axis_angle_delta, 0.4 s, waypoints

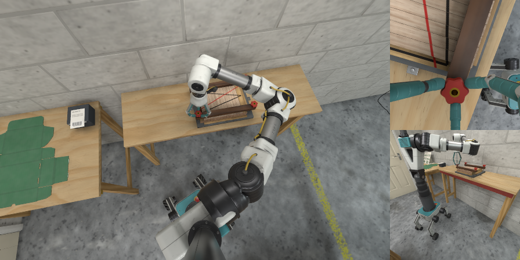R 438 -292 925, 0 0 -100, -80 59 0, 30, tips 0 -21 198, 19 11 199, -18 11 199. Base. Head -34 69. Camera 97 -42 1788, 30 -20 -93, -56 -83 0

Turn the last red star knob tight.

position: 0.1 0.0 0.0; rotation: 0.00 0.00 -1.00 60.2; gripper: 1.5; thumb: 0.0 2.9 -1.1; index: -3.7 -2.1 -1.8; middle: 3.4 -2.6 -1.8
base: 0.0 0.0 0.0
